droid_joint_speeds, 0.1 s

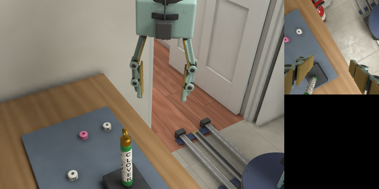R joints 10 30 105 0 45 119, 747 -121 1084, 0 0 -100, -78 62 0, 97. Torso joints 158. Base. Camera 1093 364 1526, -40 -68 -61, -86 51 0

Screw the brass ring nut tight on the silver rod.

done
